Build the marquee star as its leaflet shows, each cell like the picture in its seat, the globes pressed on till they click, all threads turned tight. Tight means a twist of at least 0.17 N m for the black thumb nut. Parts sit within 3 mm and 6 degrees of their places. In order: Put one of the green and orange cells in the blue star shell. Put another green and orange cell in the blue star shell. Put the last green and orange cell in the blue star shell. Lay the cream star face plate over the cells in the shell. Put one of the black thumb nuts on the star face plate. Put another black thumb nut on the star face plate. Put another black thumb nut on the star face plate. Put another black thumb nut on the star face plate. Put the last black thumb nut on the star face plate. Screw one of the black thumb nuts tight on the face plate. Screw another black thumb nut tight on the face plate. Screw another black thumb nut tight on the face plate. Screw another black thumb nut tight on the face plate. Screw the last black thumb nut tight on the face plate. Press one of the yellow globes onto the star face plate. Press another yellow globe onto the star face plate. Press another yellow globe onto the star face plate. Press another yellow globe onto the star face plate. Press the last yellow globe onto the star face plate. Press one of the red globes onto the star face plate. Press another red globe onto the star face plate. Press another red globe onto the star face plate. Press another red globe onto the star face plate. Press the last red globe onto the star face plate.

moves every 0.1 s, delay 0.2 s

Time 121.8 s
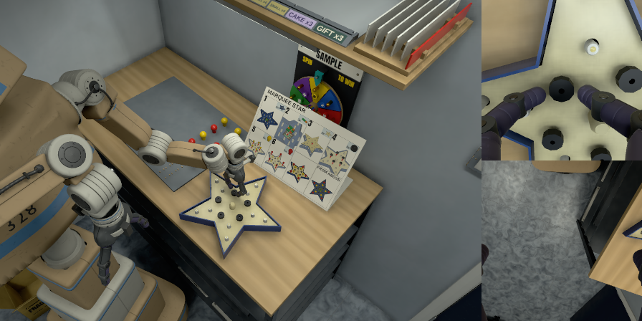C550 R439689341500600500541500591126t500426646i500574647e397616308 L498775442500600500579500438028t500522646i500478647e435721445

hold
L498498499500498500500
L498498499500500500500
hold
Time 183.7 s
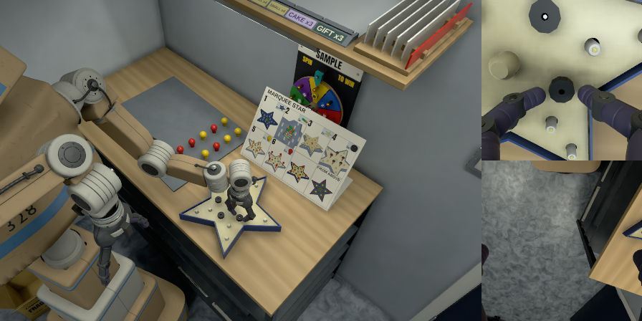C550 R439689341500600500541500591126t500426646i500574647e397616308 L502776415500600500589500455028t500523646i500478646e437718431

L498498500
L498499500
L498502500
L498504500t500496501i500504501
L498503500
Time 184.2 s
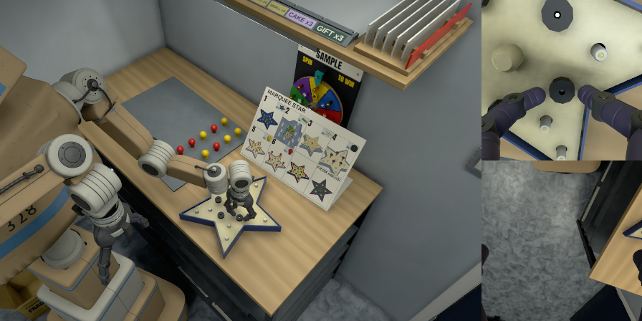C550 R439688341500600500541500591126t500426646i500574647e396616308 L502776415500600500589500455028t500523646i500478646e437718431

L498501499t500496500i500504500
L498500499t500501500i500506500
L498500500500504500500t500497499i500503499
L498499500500525500500t500492498i500509497
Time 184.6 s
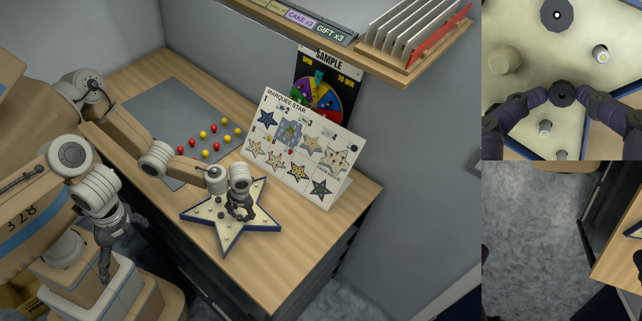C550 R439688341500600500541500591126t500426646i500574647e397616308 L502778415500600500589500455023t500520646i500481647e437718431

L499500500500547500500t500487496i500514495
L499500500500560500500t500487496i500516494
L498500500500563500500i500516494
L498500500500564500500i500517494
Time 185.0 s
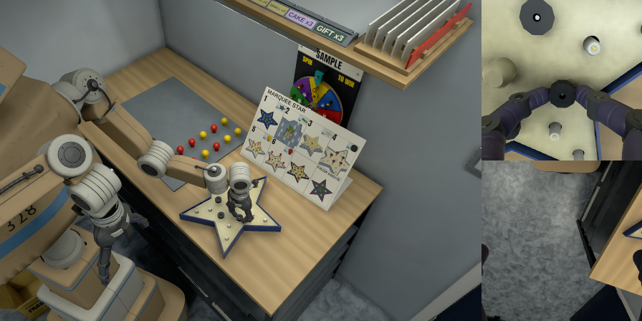C550 R439688341500600500541500591126t500426646i500574647e397616308 L502778415500600500553500415018t500517646i500483646e436719432

L498500500500562500500
L498500500500563500500e506496504
L498500500500564500500
L498500500500563501500
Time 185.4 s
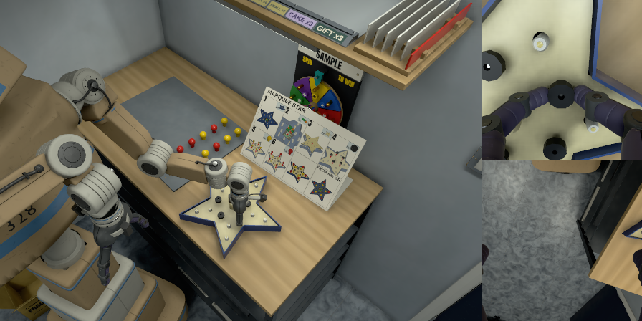C550 R439688341500600500541500591126t500426646i500574647e397616308 L502778415500600500478501402018t500517646i500482646e436719433

L498500500500564501500
L498500499500564500500
L498500499500563500500
L498500500500564501500
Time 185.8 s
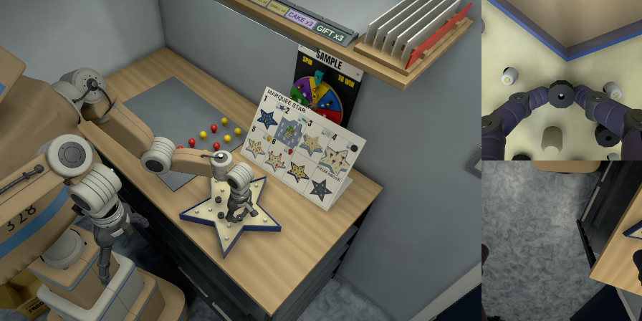C550 R439689341500600500541500591126t500426646i500574647e397616308 L502778415501600500406501465018t500517646i500483647e439717435

L498500499500563501500e520485509
L498500499500564500500
L498500499500564501500
L498500499500563501500
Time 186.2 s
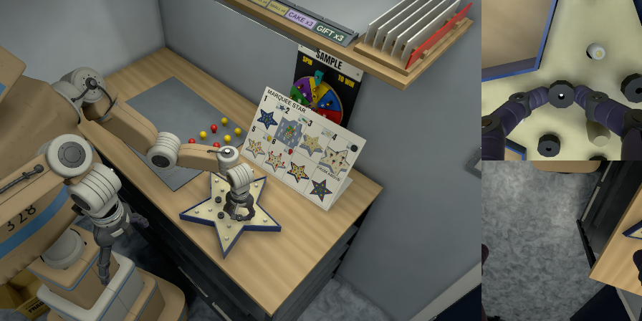C550 R439689341500600500541500591126t500426646i500574647e397616308 L502778416501600501414500552018t500517646i500483647e446712438

L498500499500564501500
L497500500500563501500
L497500500500563501500
L497500500500562500500
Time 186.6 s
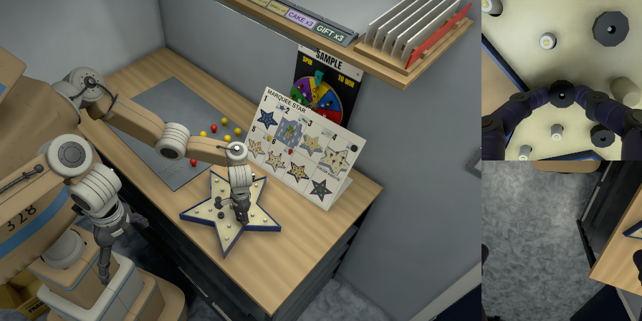C550 R439688341500600500541500591126t500426646i500574647e397616308 L503778415501600501476499597018t500518646i500483646e452706441

L497500500500564500500
L497500500500564501500
L497500500500560501500t500492497i500512496
L497500500500539500500t500497499i500504499
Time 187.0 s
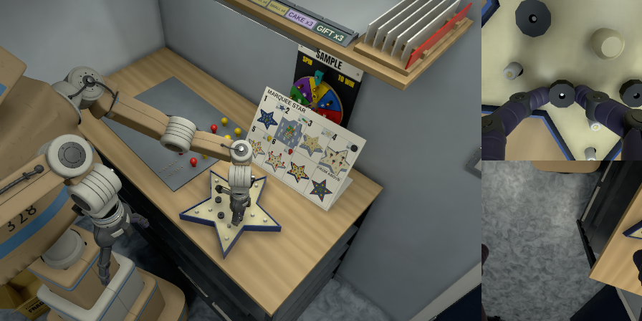C550 R439688341500600500541500591126t500426646i500574647e396616308 L502778415500600500568500573018t500518646i500483646e456701443

L497499500t500501500i500499500
L497497500500498500500t500503500i500497500
L498494500500488500500t500504500i500496500
L498491500500469500500
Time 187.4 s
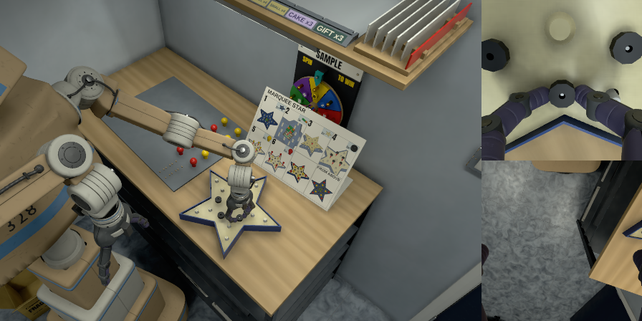C550 R439689341500600500541500591126t500426646i500574647e396616308 L502778415500600500588500548022t500520646i500482647e456700443

L498489499500450500500
L497492499500441500500i500499500e495506494
L498496499500439500500i500499500
L497498500500438500500
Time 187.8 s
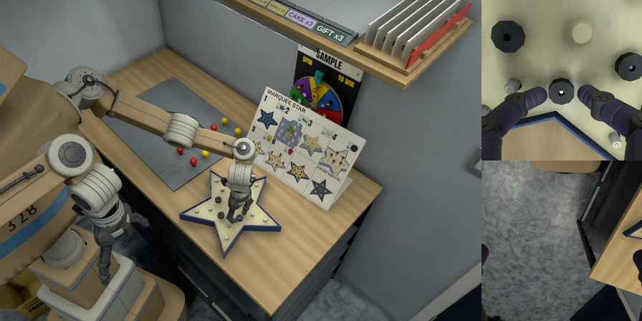C550 R439688341500600500541500591126t500426646i500574647e396616308 L503775415500600500546500589027t500523646i500479647e455701442

L499498499500438499500e489515492
L498498499500437499500e479524485
L497498500500438500500
L496498501500438500500
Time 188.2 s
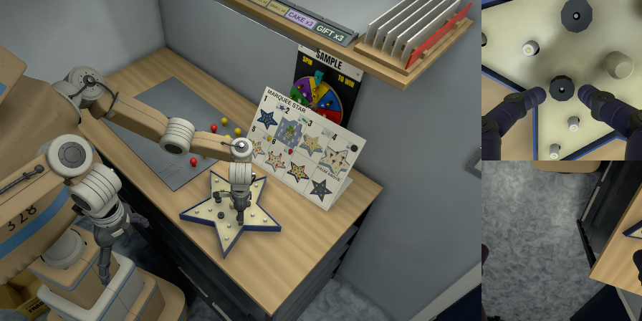C550 R439689341500600500541500591126t500426646i500574647e396616308 L503775415500600500471500596028t500523646i500478647e450708439

L498498500501439499500
L498498500501439499500
L498498499500438499500
L498498499500439499500
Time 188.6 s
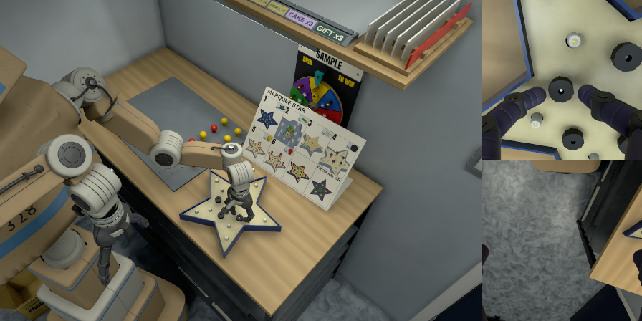C550 R439688341500600500541500591126t500426646i500574647e397616308 L502775415500600500404500528028t500523646i500478647e443714434

L498498500500438499500
L498498500500439499500
L499498499500439499500
L499498500500439500500
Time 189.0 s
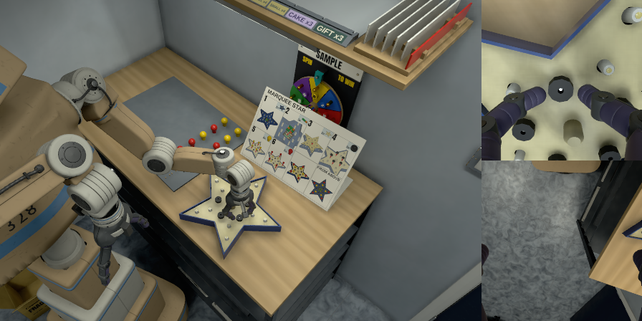C550 R439688341500600500541500591126t500426646i500574647e397616308 L502775415500600500417500444028t500523646i500478647e438718433

L499498500500438500500
L498498500501438500500
L498498499501439499500
L498498500501438499500
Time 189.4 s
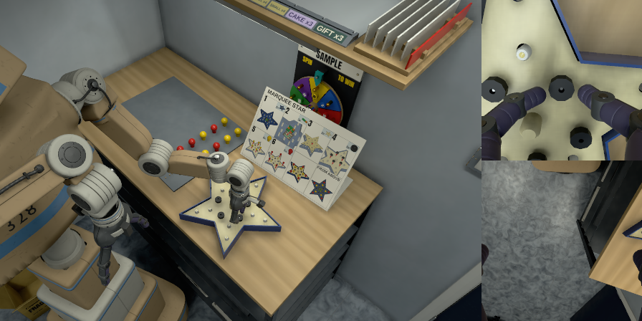C550 R439688341500600500541500591126t500426646i500574647e397616308 L502775415500600500489500401028t500523646i500478647e436719433

L499499500500439500500
L499500500500439500500
L499501499500442500500
L498501499501462500500
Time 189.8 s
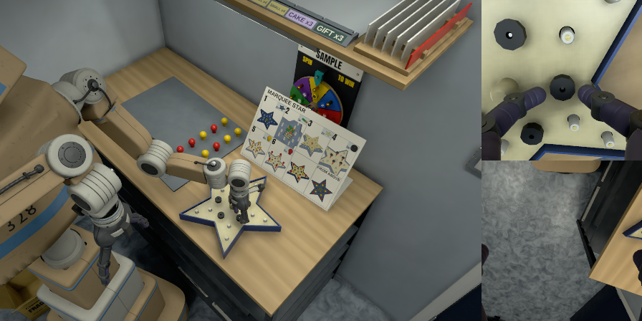C550 R439688341500600500541500591126t500426646i500574647e397616308 L502776415500600500569500428028t500523646i500478647e436719432

L498499499501485500500
hold
hold
L499501500
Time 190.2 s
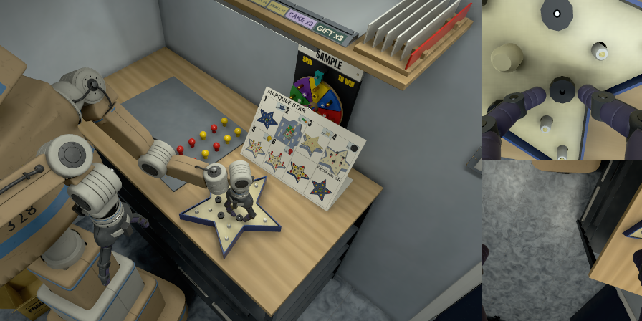C550 R439689341500600500541500591126t500426646i500574647e397616308 L502776415500600500589500455028t500523646i500478647e437718431

L499504500t500494500i500505500
L499503500
L498501500i500505500
Lt500500499i500505500
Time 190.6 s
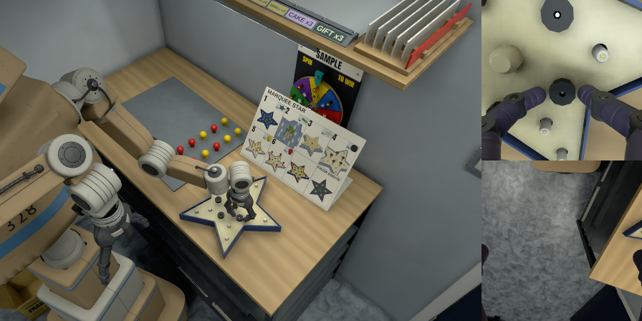C550 R439689341500600500541500591126t500426646i500574647e397616308 L502778415500600500589500455022t500519646i500481647e437718431

L498500500500504499500t500495498i500506498
L498500500500522500500t500491497i500511496
L499500500500543500500t500487495i500515493
L499500500500555500500i500515494
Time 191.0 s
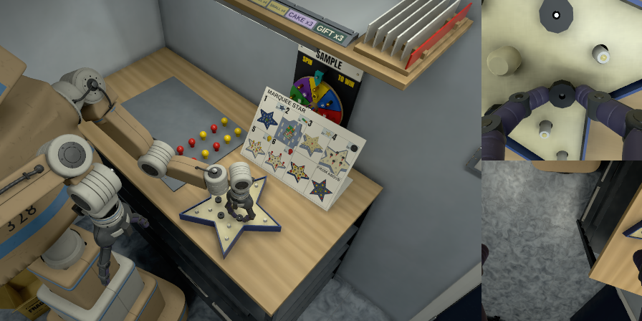C550 R439688341500600500541500591126t500426646i500574647e397616308 L502778415500600500587500450020t500519646i500483647e437718431

L498500500500558500500t500488496
L498500500500558500500
L498500500500558500500
L498500500500558500500
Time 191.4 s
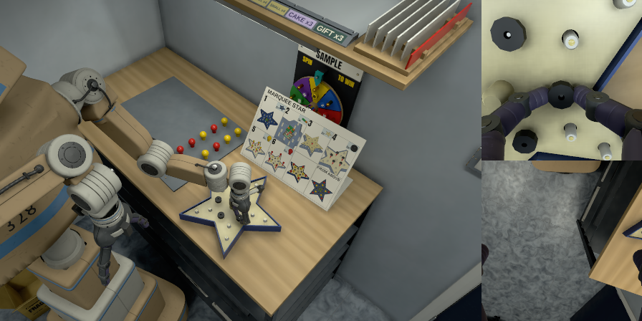C550 R439688341500600500541500591126t500426646i500574647e397616308 L502778415500600501530500405018t500517645i500483646e436719432

L498500500500559500500
L498500501500558500500e509495504
L498500501500557501500
L498500500500557501500
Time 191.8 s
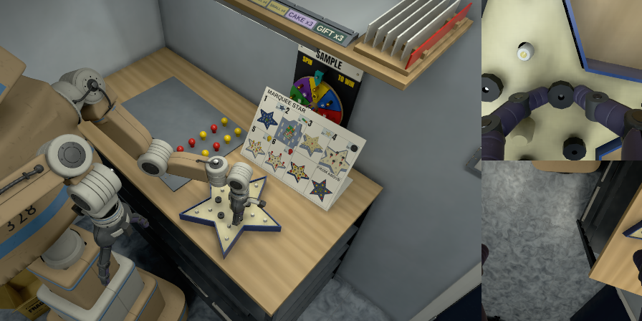C550 R439689341500600500541500591126t500426646i500574647e397616308 L502778415501600500451501413018t500517646i500483646e437719434

L499500500500558500500
L498500500500559500500
L498500501500558500500
L499500500500559501500
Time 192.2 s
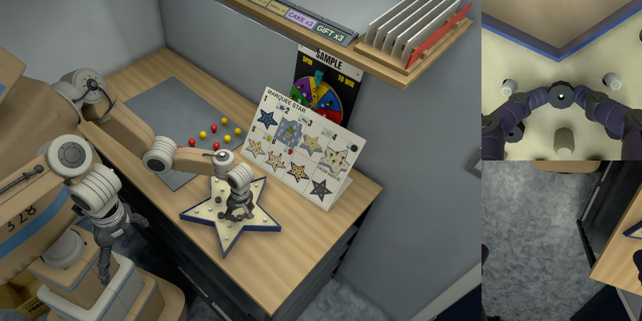C550 R439688341500600500541500591126t500426646i500574647e397616308 L502778415501600500403501474018t500517646i500483646e441716435

L499500500500554501500
L498500500500535500500
hold
L498500500500503500500
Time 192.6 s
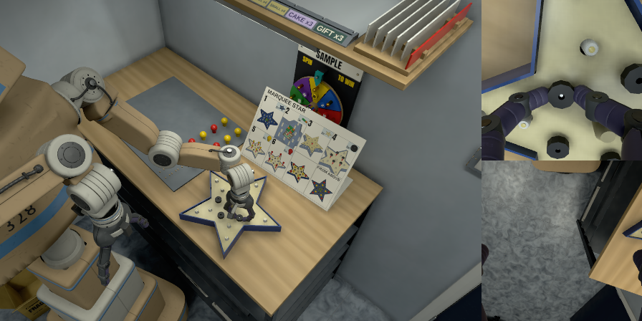C550 R439688341500600500541500591126t500426646i500574647e397616308 L502778415500600500414500551018t500517646i500483646e445712437

L498500500500501500500
hold
L498500500500504500500t500486494i500521491
L498500500500520500500t500475487i500535480
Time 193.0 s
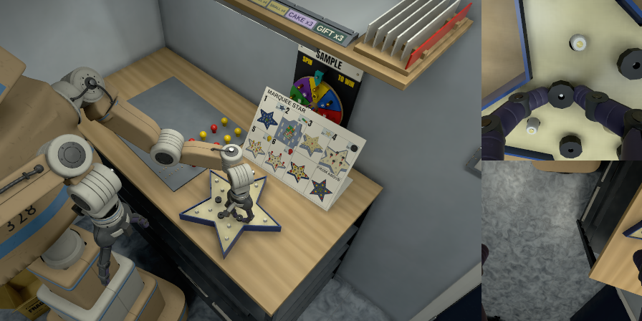C550 R439689341500600500541500591126t500426646i500574647e397616308 L502778415500600500416500554018t500517646i500483646e446712437

L498501500500538500500t500466480i500547467
L499501500500548500500t500466480
L499501500500551500500
L498501500500550500500
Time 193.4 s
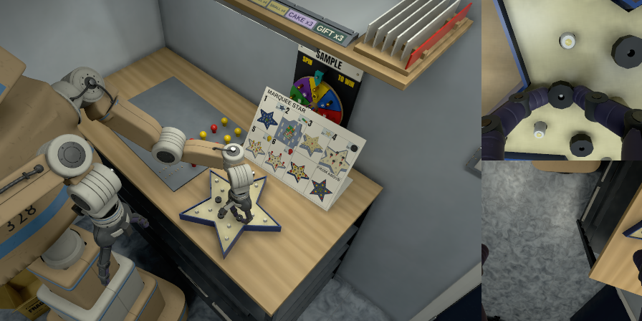C550 R439688341500600500541500591126t500426646i500574647e397616308 L502778416500600501439500579016t500516645i500483645e449709439

L498501499500552500500
L498501500500552500500
L498501500500550501500
L498501500500543501500
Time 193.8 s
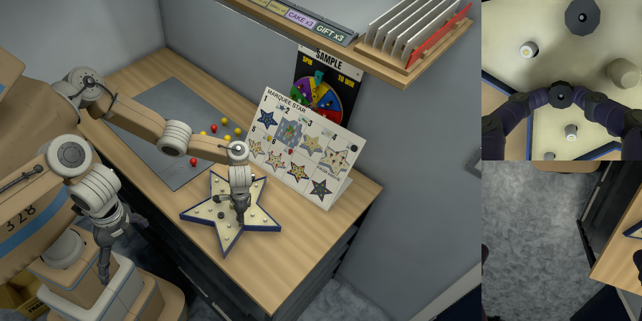C550 R439689341500600500541500591126t500426646i500574647e397616308 L502778416501600501505499600016t500516645i500483645e453705442

L498501499500536500500
L498501500500524500500
L498501500500514500500
L497501500500507500500
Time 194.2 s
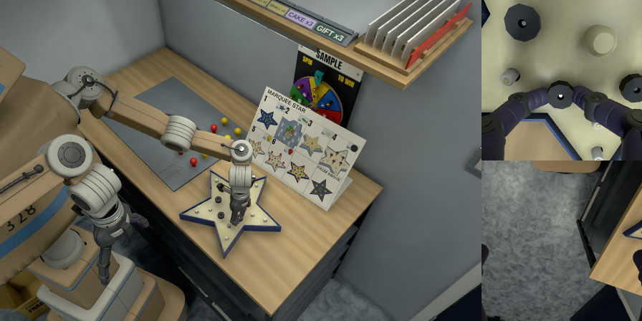C550 R439689341500600500541500591126t500426646i500574647e397616308 L503778416500600500557500582016t500516645i500483645e455702443

hold
hold
L498500500t500474487i500538478
Lt500491497i500515495
